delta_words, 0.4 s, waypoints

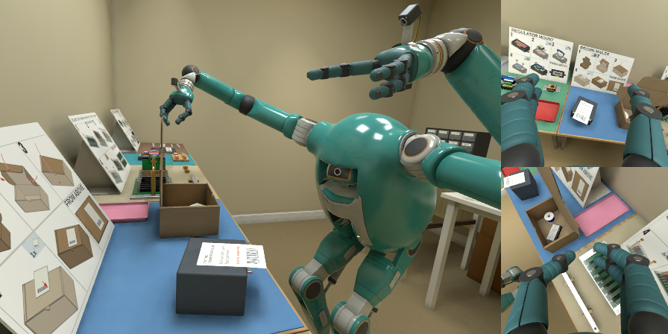R -274 53 981, -12 76 -64, -98 3 22, 26, tips 0 -22 145, 12 21 146, -12 21 147. L 137 -59 431, -91 29 -31, -36 -16 92, 126, tips 0 75 145, 12 -74 147, -12 -74 147. Base. Camera 325, 1 20 98, 100 -7 0

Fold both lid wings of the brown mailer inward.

R right 0 close 1t500500500i500500500m500500500 L right 0 tipaway 0 B495548439
